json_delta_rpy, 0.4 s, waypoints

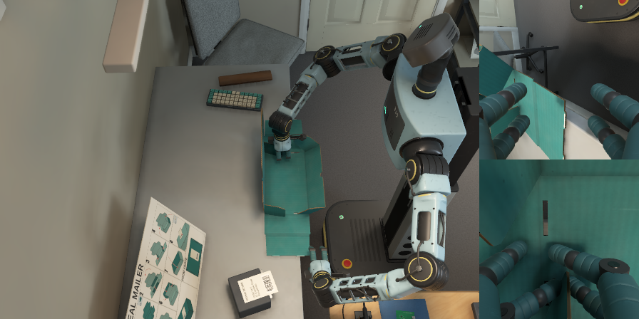R 439 -122 817, -8 -5 -100, -1 100 -5, 20, tips 19 -38 135, 19 -2 126, -19 11 128, -19 -4 123. L 348 333 841, 2 -74 -68, 1 68 -74, 60, tips 18 38 131, 19 -38 131, -19 -38 131, -19 38 131. Base. Camera 530 951 2409, 4 -55 -83, -100 -1 -5

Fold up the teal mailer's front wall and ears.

{"right": {"position": {"x": -0.1, "y": 0.9, "z": -11.5}, "rotation": {"roll": -4.5, "pitch": 0.5, "yaw": -0.1}, "grip": 0.05, "thumb": {"thumb_x": -0.1, "thumb_y": 16.6, "thumb_z": -1.2}, "index": {"index_x": 0.0, "index_y": 0.5, "index_z": 0.8}, "middle": {"middle_x": 0.0, "middle_y": -7.3, "middle_z": -1.2}, "ring": {"ring_x": 0.0, "ring_y": 7.5, "ring_z": -4.1}}, "left": {"position": {"x": -5.1, "y": -84.8, "z": 51.8}, "rotation": {"roll": 16.4, "pitch": -3.2, "yaw": -0.5}, "thumb": {"thumb_x": 0.0, "thumb_y": 0.1, "thumb_z": 0.0}, "index": {"index_x": 0.0, "index_y": -0.1, "index_z": 0.0}, "middle": {"middle_x": 0.0, "middle_y": 0.3, "middle_z": 0.0}, "ring": {"ring_x": 0.0, "ring_y": -0.5, "ring_z": 0.7}}}
